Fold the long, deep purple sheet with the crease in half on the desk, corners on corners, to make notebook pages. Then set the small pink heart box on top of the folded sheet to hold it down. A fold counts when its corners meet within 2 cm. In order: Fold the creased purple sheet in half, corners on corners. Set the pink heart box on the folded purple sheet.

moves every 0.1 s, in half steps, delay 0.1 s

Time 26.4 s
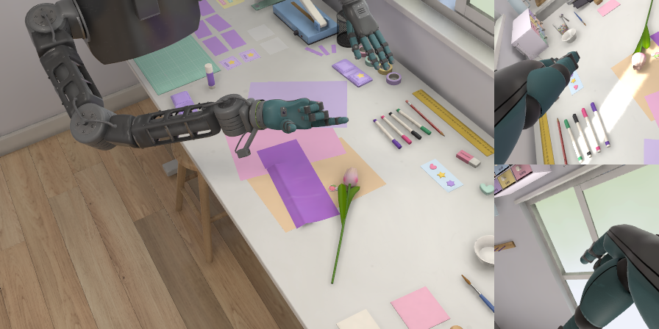C545 R510717483538465414593512536072t515488623i515606624m506543574r490540566e382744534 L543748591500600500455500589030t555396574i527355595m505347602r483355597e522746690

R489632493622532471500e527528531
R480642498625532472500e519524524
R470636496621528474500e503514510
R465618492611526473500e490508499
R462596487600526470500e482502489
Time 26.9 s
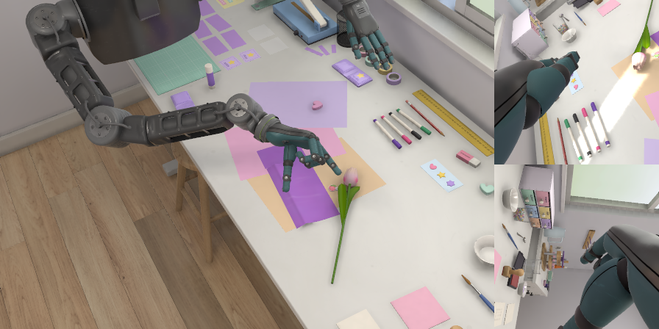C545 R504754482516557419594467496072t515488623i515606624m506543574r490540566e385749538 L543748591500600500455500589030t555396574i527355595m505347602r483355597e522746690

R462578487593526469500e478500485
R464562491587526470500e475498485
R466550494582528473500e478498485
R469540499577528474500e478498485
R473530502571526475500e476498486
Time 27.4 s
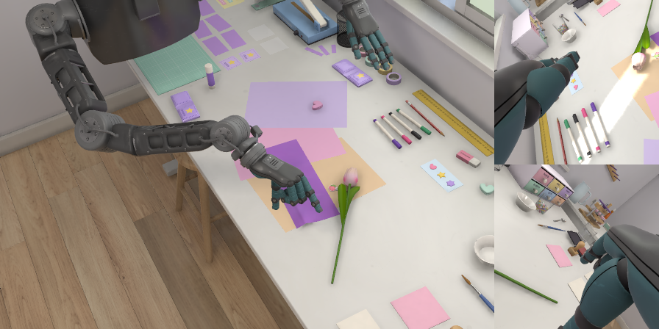C545 R495772482523594476577467446072t515488623i515606624m506543574r490540566e379749535 L543748591500600500455500589030t555396574i527355595m505347602r483355597e522746690

R475522505568526477500e480498489
R477516504562524480500e481500490
R480510505557522483500e483498491
R481506504552520486500e485496490
R486500504546520487500e486496492
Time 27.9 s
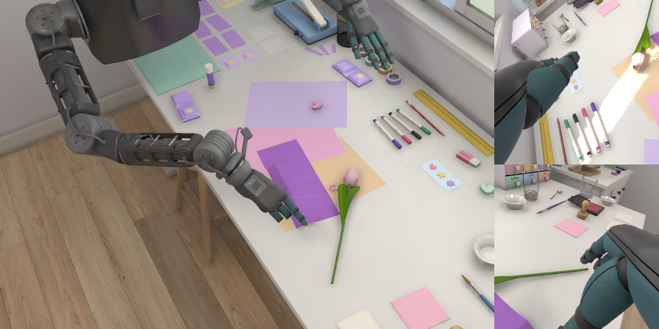C545 R490775485539590520559493419072t515488623i515606624m506543574r490540566e374749532 L543748591500600500455500589030t555396574i527355595m505347602r483355597e522746690

R488498503540516489500e487498494
R489498502533514490500e490500494
R491498501528512493500e491500496
R494498501520508495500e494498497
R496496500514506496500
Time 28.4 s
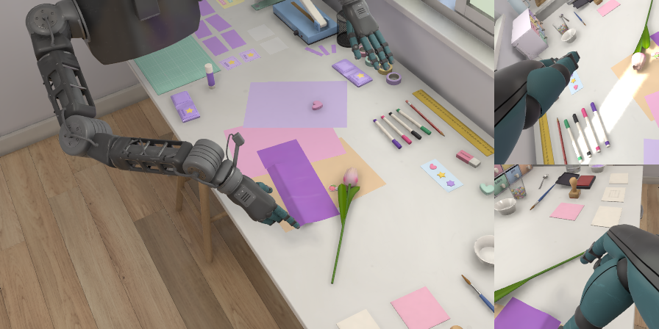C545 R488774487549578539548513413072t515488623i515606624m506543574r490540566e372748531 L543748591500600500455500589030t555396574i527355595m505347602r483355597e522746690

R496498500508504498500
hold
hold
hold
R502518499t500504501i500496501 L495506491500508500500
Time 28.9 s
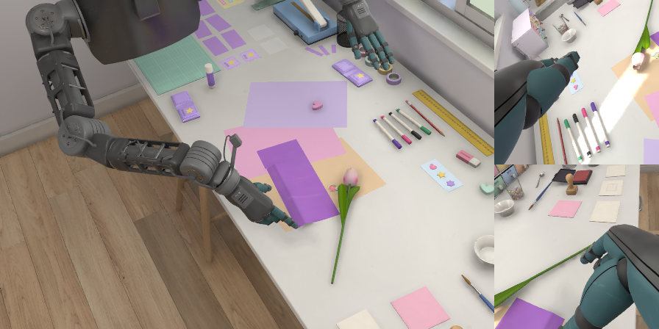C545 R487774487551576541547515413072t515488623i515606624m506543574r490540566e371749531 L543748591500600500455500589030t555396574i527355595m505347602r483355597e522746690

R502536499t500512501i500489501 L491512480500518500500
R500552500t500512501i500487501 L485520470500530500500
R501554502502498499500t500513500i500487500 L483522463497536499500
R500548500t500512500i500487500 L479524459497538499500
R500534500t500513500i500487500 L479526459498538501500
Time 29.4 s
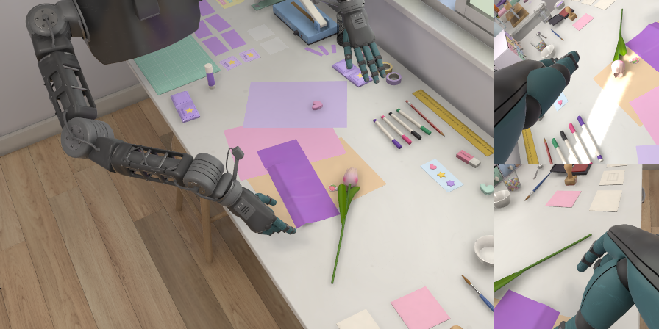C545 R487785487551575542548516414045t515505624i515587625m506543574r490540566e372752533 L539753583501600499479501598030t555396574i527355595m505347602r483355597e524744688

R500518500t500513500i500487500 L480526458500538500500
Rt500511500i500488500 L480526458497538499500
R502500499t500509500i500489500 L480526458497540499500
Rt500509500i500496500 L478526457498540501500
R500500500t500507500i500496500 L480524458498538501500
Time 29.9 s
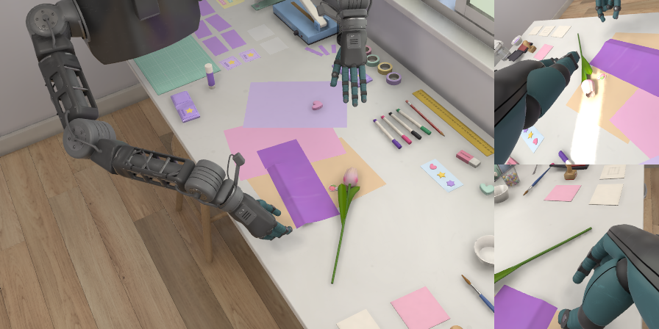C545 R488788487551575542548516414019t515522624i516569625m506543574r490540566e372753534 L534760572500600498514502599030t555396574i527355595m505347602r483355597e528740681

Rt501509498i501488497m500500499r500500499 L480526458498538501500
Rt500502500i500497500m500501500r500501500 L478528457497538499500
Rt501514497i501488497m500500499r500500499 L478526457499540498500
Rt499498500i499504501m500500501r500500501 L479526459500540500500
Rt499496501i499505501 L480526458498538501500
